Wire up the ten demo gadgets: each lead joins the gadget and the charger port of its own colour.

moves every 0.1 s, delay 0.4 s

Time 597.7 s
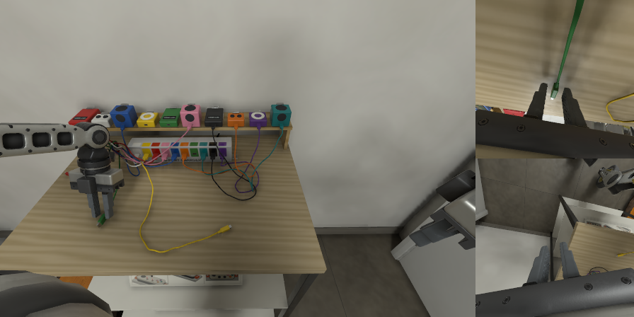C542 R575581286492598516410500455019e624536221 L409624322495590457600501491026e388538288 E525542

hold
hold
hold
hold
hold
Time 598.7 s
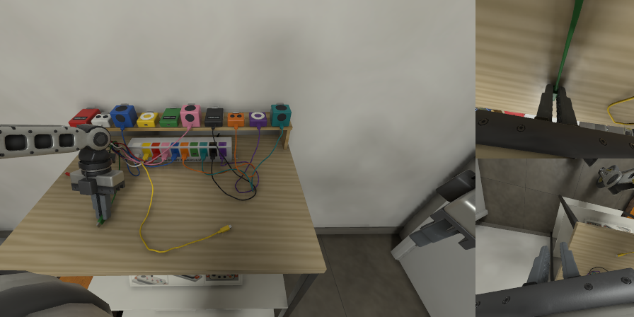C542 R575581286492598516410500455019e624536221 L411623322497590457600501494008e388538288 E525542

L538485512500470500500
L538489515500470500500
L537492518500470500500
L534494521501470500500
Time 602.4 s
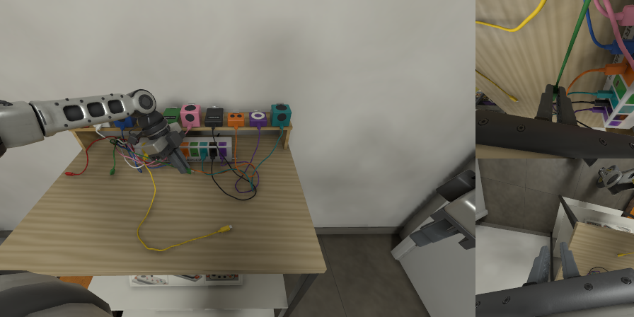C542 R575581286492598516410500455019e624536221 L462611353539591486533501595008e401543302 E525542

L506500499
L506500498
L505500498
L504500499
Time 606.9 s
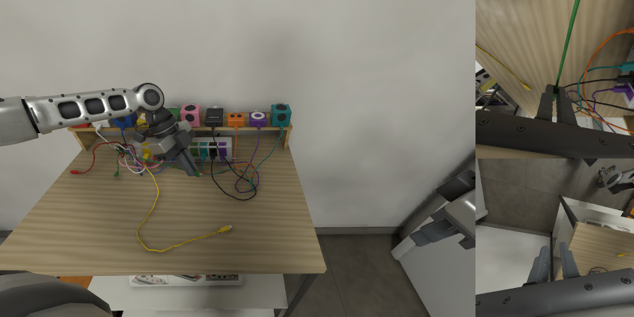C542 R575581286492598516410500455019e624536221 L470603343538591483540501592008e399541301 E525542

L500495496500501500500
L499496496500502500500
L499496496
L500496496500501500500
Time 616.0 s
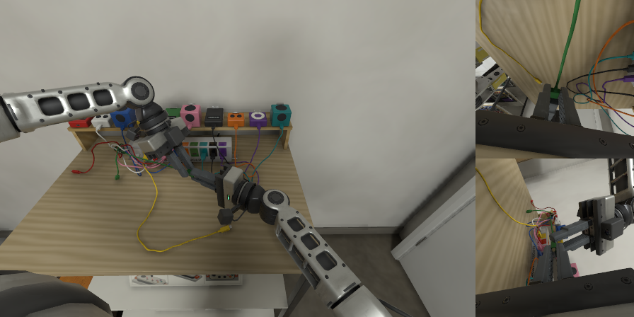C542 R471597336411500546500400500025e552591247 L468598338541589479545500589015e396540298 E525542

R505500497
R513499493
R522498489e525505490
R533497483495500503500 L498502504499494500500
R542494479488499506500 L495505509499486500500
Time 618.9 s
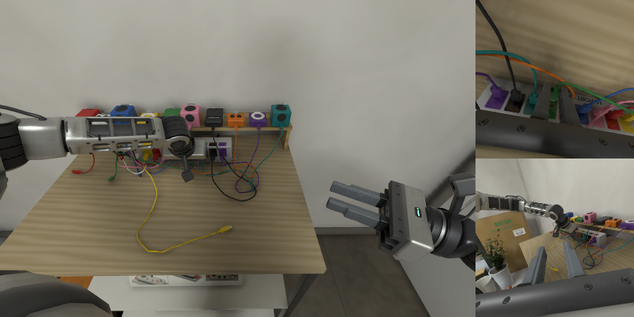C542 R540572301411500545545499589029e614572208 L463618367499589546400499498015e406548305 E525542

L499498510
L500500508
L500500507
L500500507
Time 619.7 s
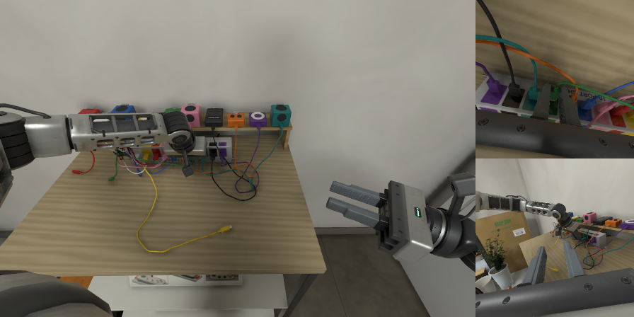C542 R540572301411500545545499589029e614572209 L463618372499589545400500498015e408549307 E525542

hold
hold
hold
L499502506
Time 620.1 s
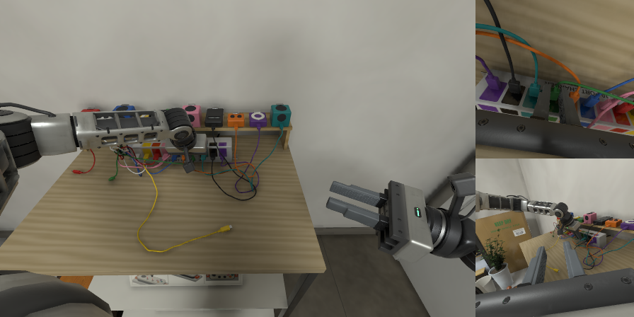C542 R540572301411500545545499589029e614572209 L463618374499590544400499499015e409549308 E525542

L499502501
L499502499
L499502499
hold
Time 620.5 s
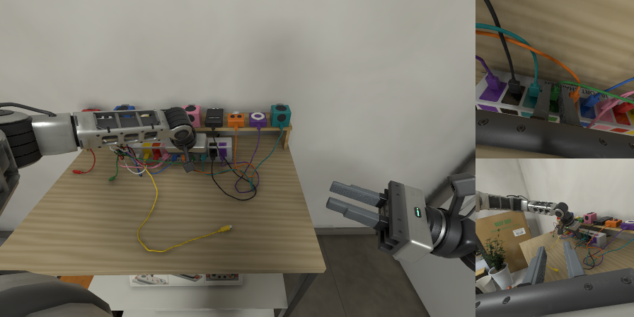C542 R540572301411500545545499589029e614572209 L463618374499590544400499499015e409549308 E525542

hold
hold
L499502500500500500510
L499502501500499500507
L499500500
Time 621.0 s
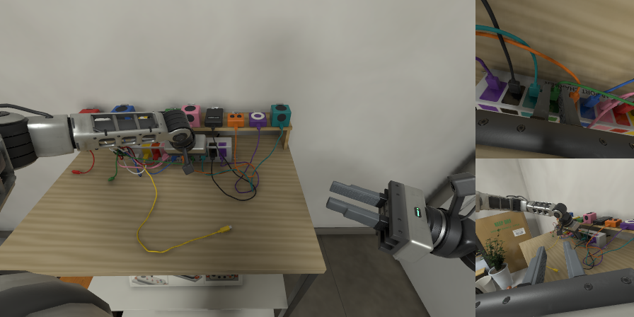C542 R540572301411500545545499589029e614572209 L463618373499589546400500499015e408549307 E525542

L500495499
L501485495500501500500
L502476491500504500500
L504474485499516500500
L506477478499528500500
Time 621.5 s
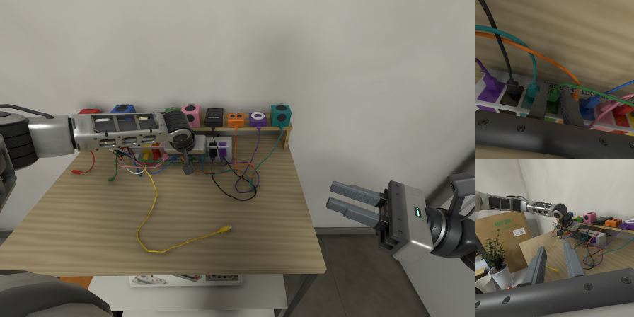C542 R540572301411500545545499589029e614572208 L463618373499589546400500498022e408549306 E525542

L509482470499534500500
L512487463500536500500
L516493455500535500500
L519498449499533500500
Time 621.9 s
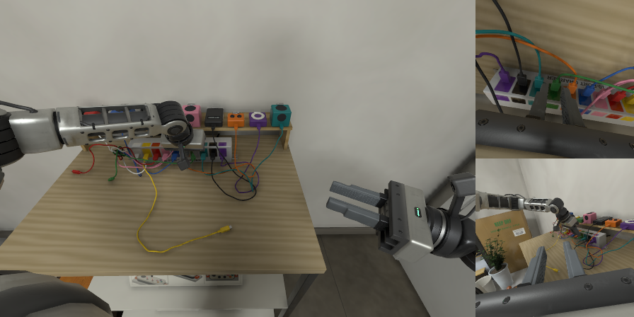C542 R540572301411500545545499589029e614572208 L464608368506589545401500514022e401544302 E525542

L521503446499528500500
L523508446499522500500
L525512448499516500500
L525515450500511500500e506505507
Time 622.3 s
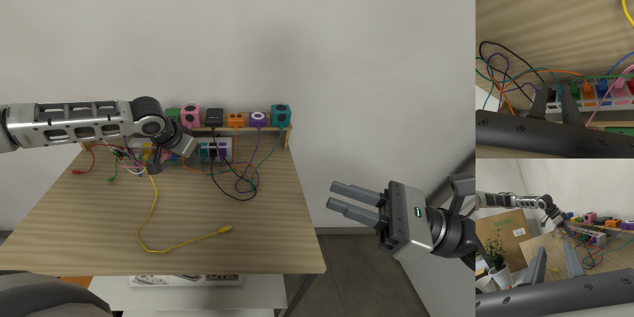C542 R540572301411500545545499589029e614572209 L470603351528589536421500562022e393540295 E525542

L522515456e509510509
L519513463e511513510
L514511473499500500500
L510507483
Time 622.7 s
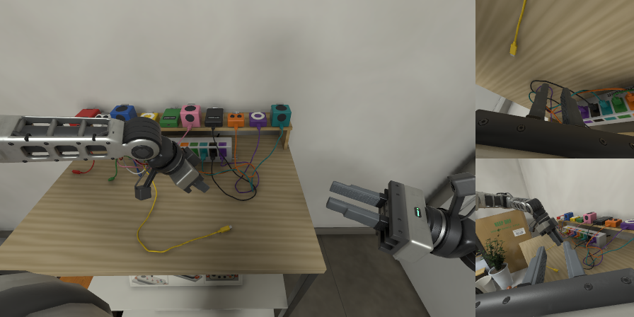C542 R540572301411500545545499589029e614572209 L480607328537589525443500582022e393541295 E525542

L505504491
hold
hold
L500500501
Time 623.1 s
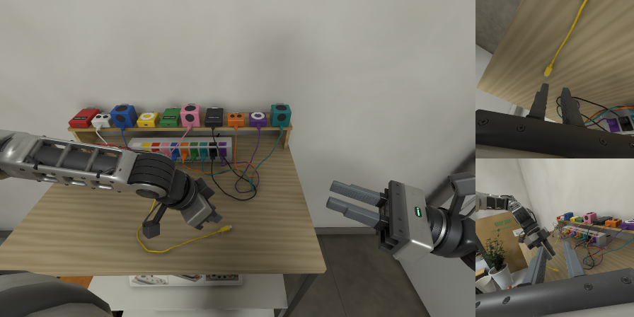C542 R540572301411500545545499589029e614572209 L488612314538589525445500584022e397546298 E525542

hold
hold
L503507503500504500500
L507515505500507500500
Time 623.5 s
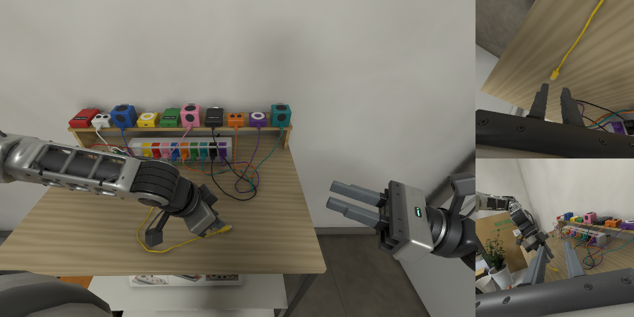C542 R540572301411500545545499589029e614572209 L488613312538589524445500584022e398546298 E525542

L507524503500511500500
L504528501500513500500
L502523501500509500500
L500514501
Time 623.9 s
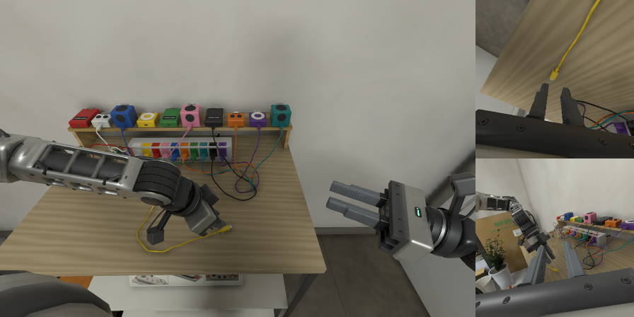C542 R540572301411500545545499589029e614572209 L490616314539589522450500587022e399547299 E525542

L500507500
hold
hold
hold
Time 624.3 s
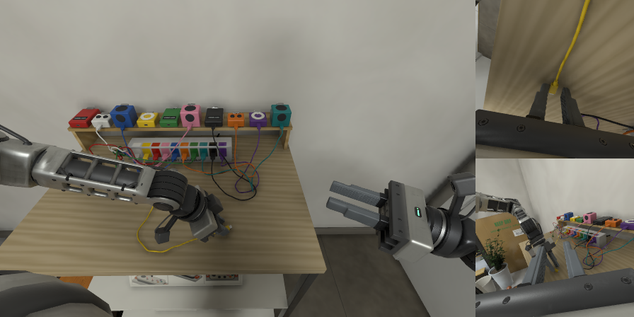C542 R540572301411500545545499589029e614572208 L491625314541589517461500592022e401550300 E525542

L500501500500500500478
hold
hold
hold
hold
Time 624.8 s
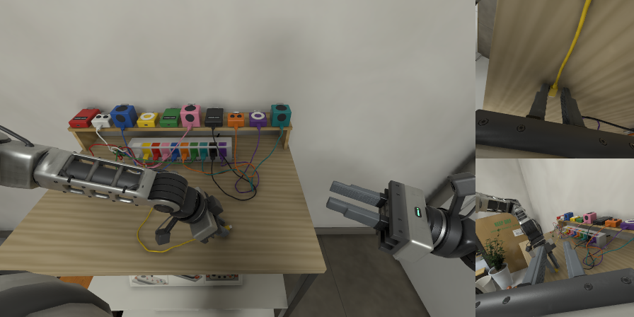C542 R540572301411500545545499589029e614572209 L491625314541589517461500592012e401551300 E525542

hold
L496489503500493500500
L489476507500486500500
L478466514500482500500
L467462521500479500500
L460464526500479500500
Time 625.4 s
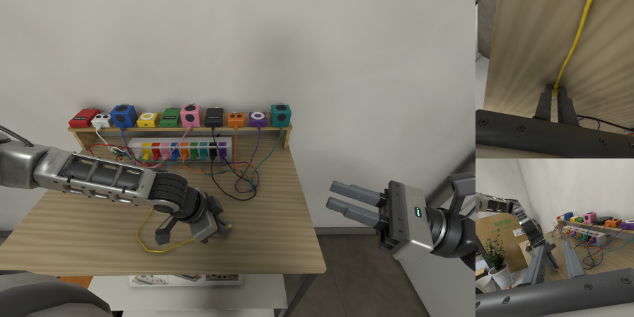C542 R540572301411500545545499589029e614572208 L490624314541589519458500591011e400550300 E525542

L457469529500480500500
L456473531500480500500
L455477533500480501500
L455482536500480501500
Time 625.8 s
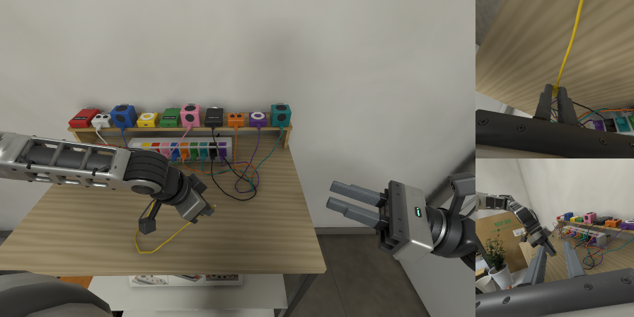C542 R540572301411500545545499589029e614572209 L477609323534589530433500575011e391540292 E525542

L455486538500481500500
L456489539500481500500
L456492541500481500500
L457495542500480501500
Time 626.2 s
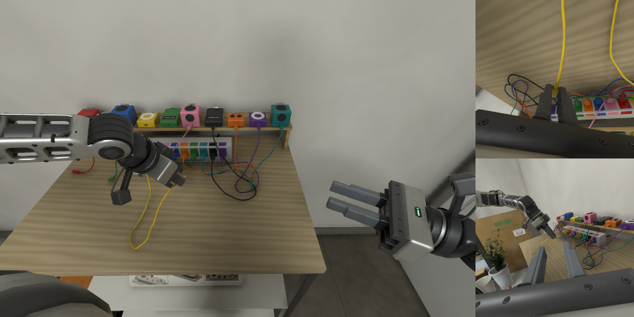C542 R540572301411500545545499589029e614572209 L458599337523590538414500552011e384532282 E525542

L458498543501479501500
L463503546501479501500
L468506548500480500500
L477507546500488500500
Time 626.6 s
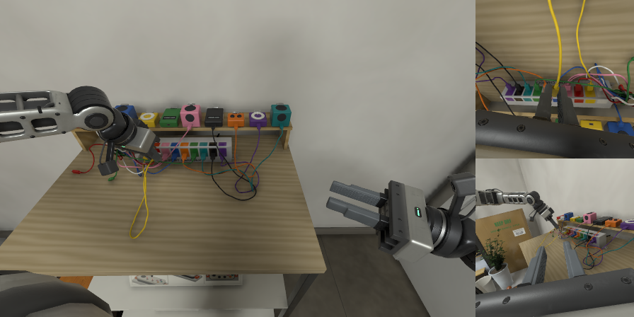C542 R540572301411500545545499589029e614572209 L439595354511590543403500525011e384531280 E525542

L486506542e516510525
L493504532501500501500e515506521
L498501522
L500501510
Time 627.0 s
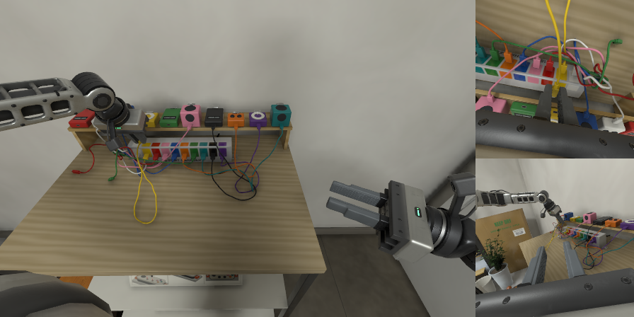C542 R540572301411500545545499589029e614572208 L425597374500590544400500499011e389536289 E525542

L500500503
hold
hold
hold
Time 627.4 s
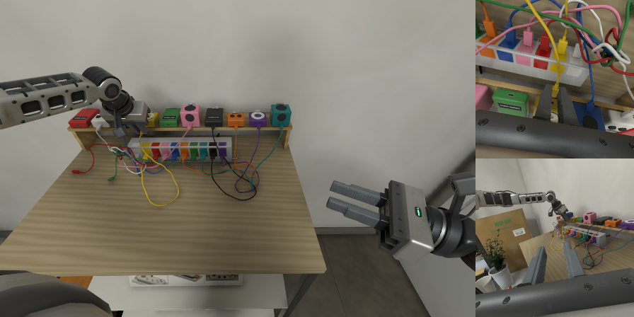C542 R540572301411500545545499589029e614572208 L423598384499590544400500498011e393537295 E525542

L500499505
L499499509
L499499510
L500500508
L500500507
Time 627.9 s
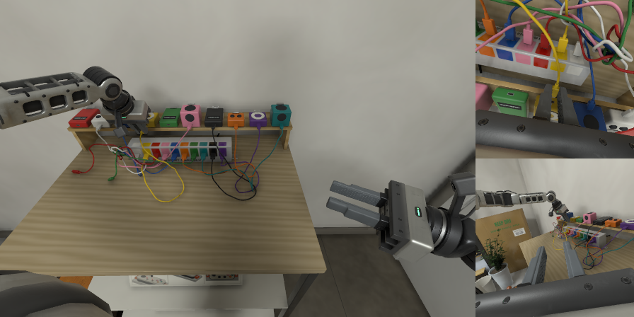C542 R540572301411500545545499589029e614572209 L423597385499589545400499499011e394538296 E525542

L499500507
L499500509
L500500511
L500501511
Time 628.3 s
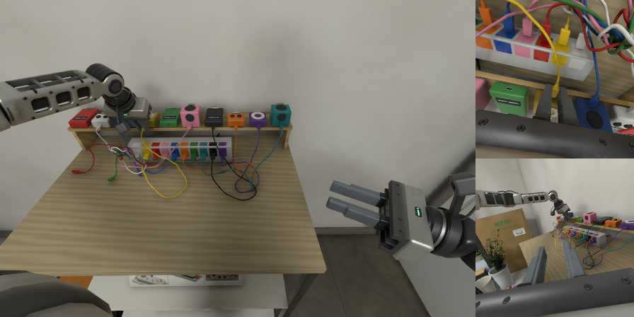C542 R540572301411500545545499589029e614572209 L422597388499590544400500499011e396539298 E525542

L499501511
R500501502
L499501511
hold
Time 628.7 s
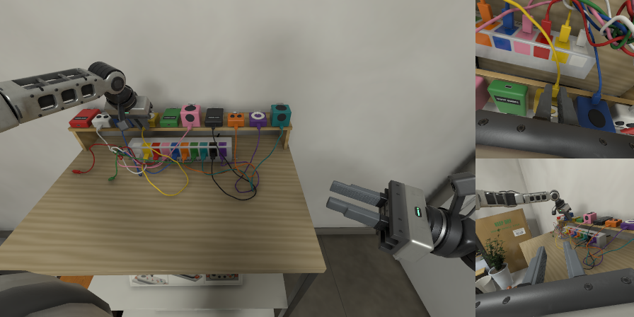C542 R540572301411500545545499589029e614572209 L422597390499590543400499499011e398539301 E525542

hold
L499501506
L499502501
L499502499
hold
L499501499
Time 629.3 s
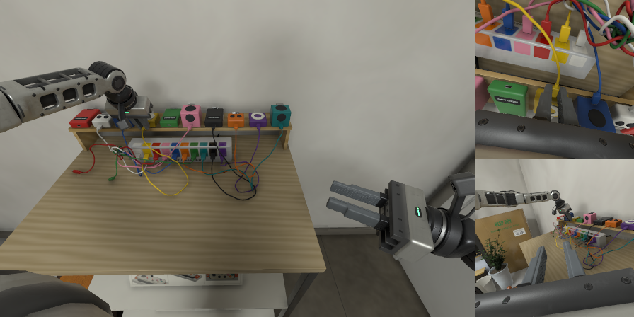C542 R540572301411500545545499589029e614572209 L422597390499590543400499499011e397539300 E525542

hold
hold
L499502500499500500511
hold
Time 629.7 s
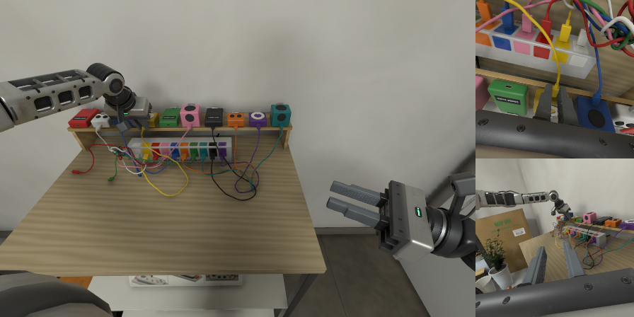C542 R540572301411500545545499589029e614572208 L422597389499589545400500499011e396539298 E525542

L500499500
L500495498
L497489491
L493484483500497500500
L486482479500486500500
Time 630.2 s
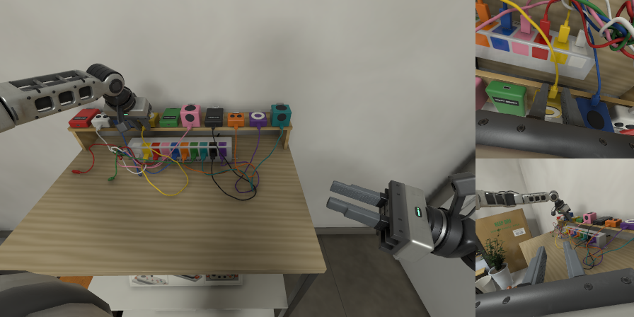C542 R540572301411500545545499589029e614572208 L422598389499590544400500499022e396539298 E525542

L481483480499474499500
L477487483498468499500
L473491485498466499500
L470495486499466499500
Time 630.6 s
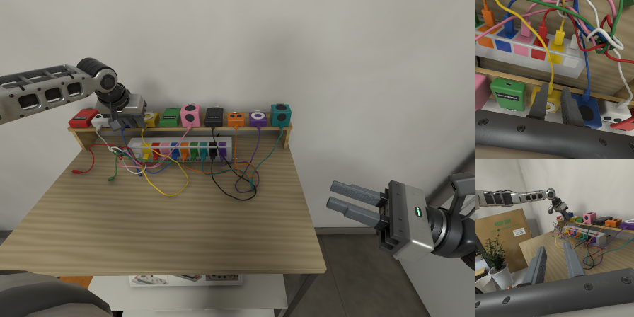C542 R540572301411500545545499589029e614572209 L419592383495590544401500490022e392536293 E525542

L466498486499466499500
L461502486498466499500
L457505487498466498500
L454512487498468498500
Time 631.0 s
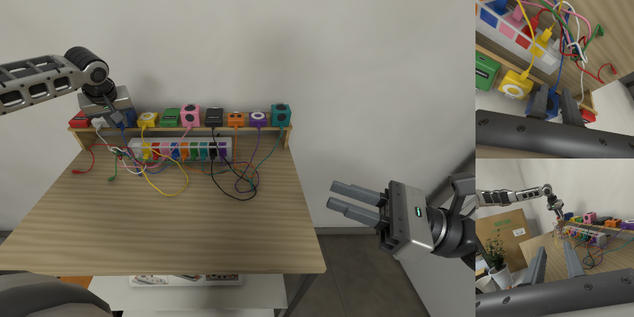C542 R540572301411500545545499589029e614572209 L407587376477591535417501444022e390535291 E525542

L453520487499470499500
L456528488499476500500
L460533490499482500500
L467534492499490500500
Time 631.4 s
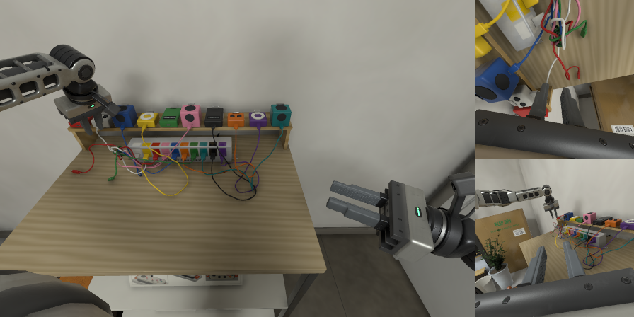C542 R540572301411500545545499589029e614572209 L389590370466592518454500411022e390535291 E525542

L473531494500497500500
L481524496
L489516498
L495507499
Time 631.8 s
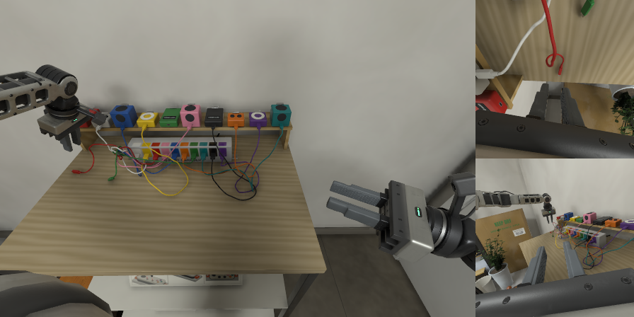C542 R540572301411500545545499589029e614572208 L372603366463593506481499402022e391537292 E525542

hold
L500500500
hold
L501501500
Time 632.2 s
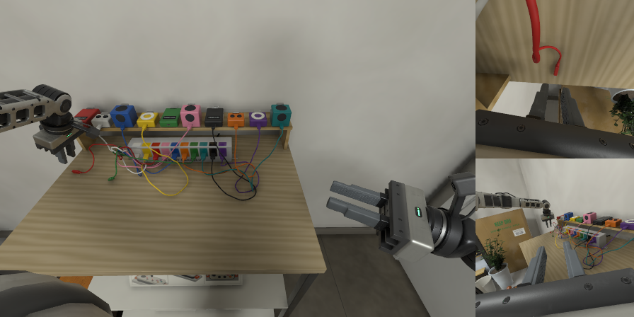C542 R540572301411500545545499589029e614572208 L366611364463593506481499402022e391539292 E525542

L501506500
L501512500
L502519500500500499500
L501524499e505505505
L500523499500500499500e506505507
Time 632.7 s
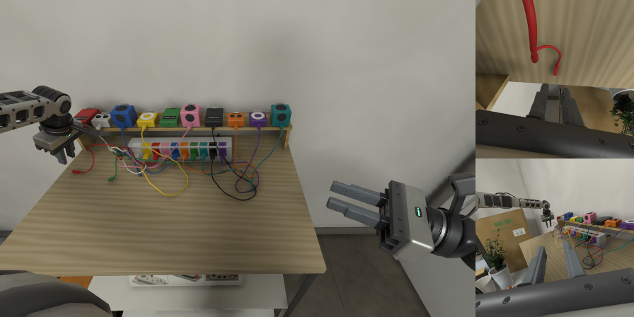C542 R540572301411500545545499589029e614572209 L366611364463593507481499402022e391539292 E525542

L501519501
L500515500
L500510500
L500504499
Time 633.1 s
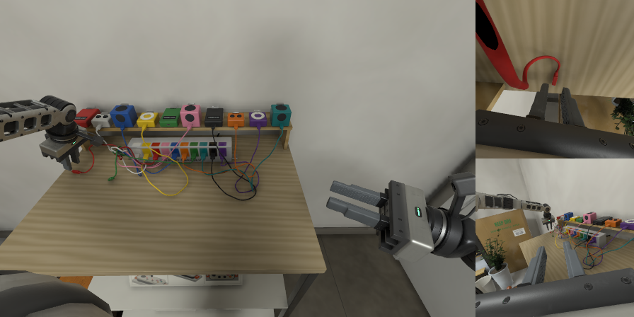C542 R540572301411500545545499589029e614572209 L367620364464593506481499402022e393542294 E525542

hold
L500500500
hold
L500500500500500500478
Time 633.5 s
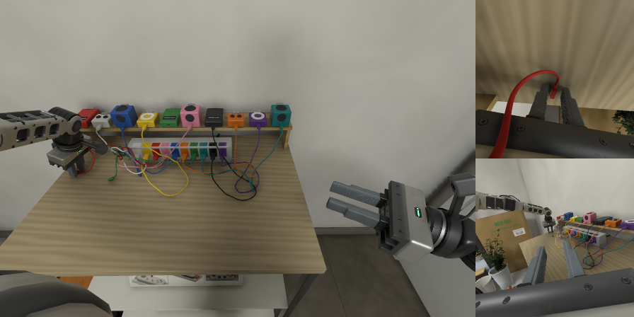C542 R540572301411500545545499589029e614572208 L367625364464593506481499402022e395544296 E525542

hold
L500500500
hold
hold
hold
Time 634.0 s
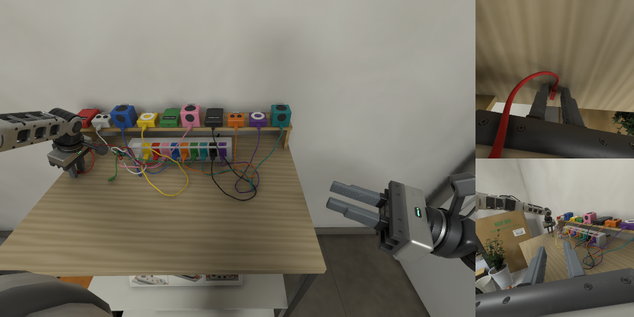C542 R540572301411500545545499589029e614572208 L367626364464593506481499402007e395544295 E525542

L501488498
L501474497500502500500
L502460494500510500500
L504453493500520499500
L505452492499528499500
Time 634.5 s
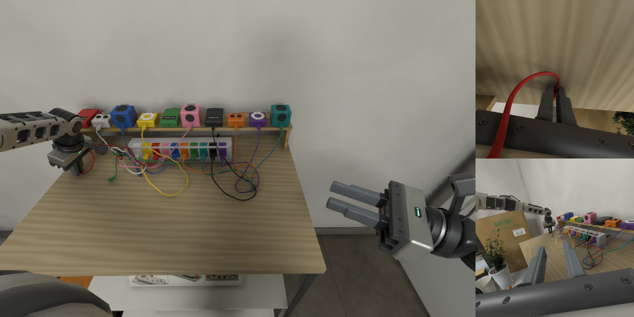C542 R540572301411500545545499589029e614572208 L367624364464593506481499402007e394543295 E525542

L507456492499533500500
L508460493500536500500
L509462494500536499500
L512465494499535499500e492491476
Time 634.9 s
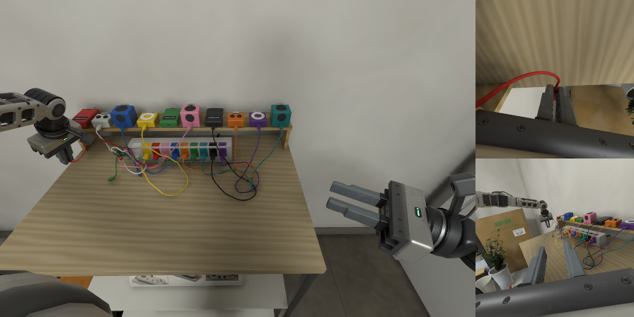C542 R540572301411500545545499589029e614572209 L368605361468593516456499410007e385533283 E525542

L516468495499536500500e494495480
L519471495500536500500e495497482
L521472495500536500500e496499485
L523474495500536500500e498500491
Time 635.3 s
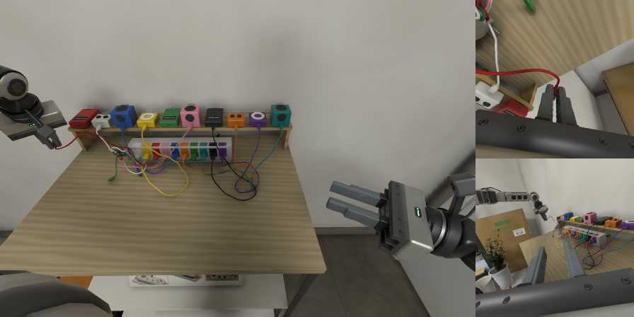C542 R540572301411500545545499589029e614572209 L373588358480593530416500445007e380526271 E525542

L525475495499536500500
L529477495499536500500
L531478495500536500500
L531481495500536500500
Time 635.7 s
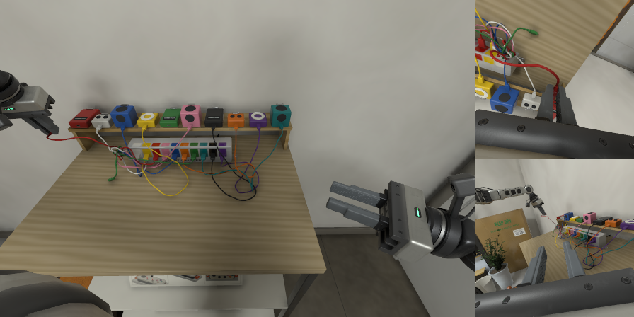C542 R540573301411500545545499589029e614572209 L382576356498593536400499496007e379526264 E525542

L531484495499536500500
L531489494499535499500
L531492494500535499500
L531496493500536500500
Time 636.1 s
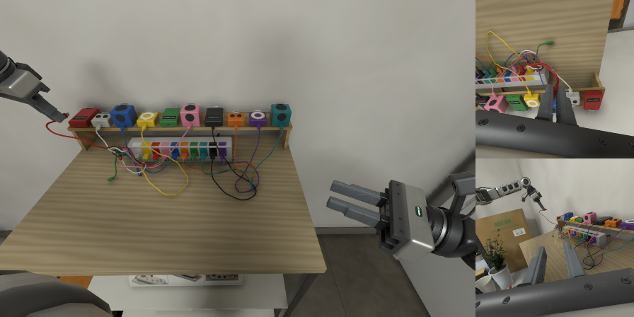C542 R540572301411500545545499589029e614572209 L395566354516594531412499548007e379526266 E525542

L531501493500536500500
L531506492500536500500
L531510491500536500500
L532514491499535500500
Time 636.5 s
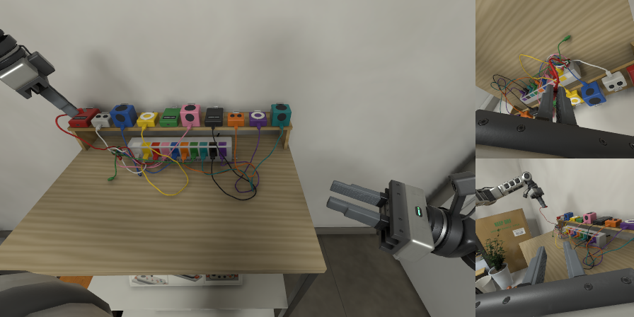C542 R540572301411500545545499589029e614572209 L408562351530594518449500586007e380528272 E525542

L533518490499535500500
L533523489500536499500
L532527489500535499500
L528529489500530500500
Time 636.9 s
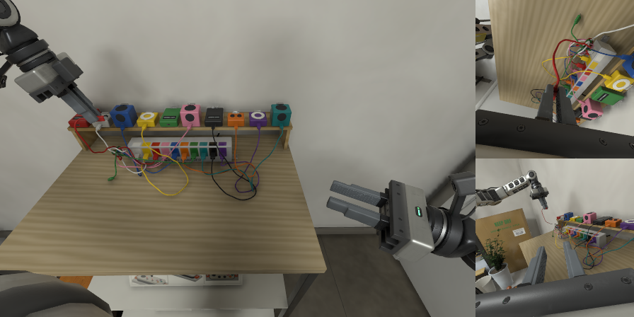C542 R540572301411500545545499589029e614572209 L422566347535594500500501600007e383530280 E525542

L525528490500524500500
L518522493500513500500
L511515496500504500500
L505508498
